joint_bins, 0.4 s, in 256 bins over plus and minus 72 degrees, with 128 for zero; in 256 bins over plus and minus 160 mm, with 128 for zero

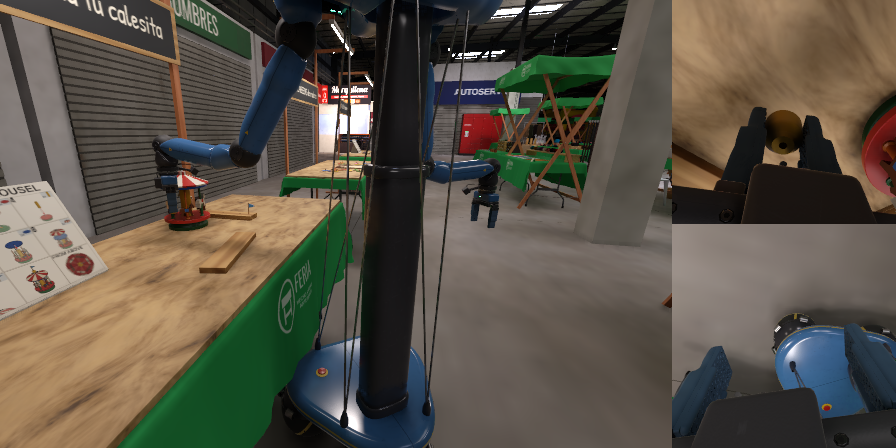R joints 96 -1 95 0 -94 4, 42 -562 816, 0 0 -100, -98 18 0, 94. L joints 49 25 74 0 -99 45, 414 598 896, 0 1 -100, 100 7 0, 30. Torso joints 753. Base. Camera -838 506 1168, 87 -39 -28, -41 -91 1

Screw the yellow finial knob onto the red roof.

128 128 128 128 128 128 255 119 143 123 128 118 192 64 128 128 128 128
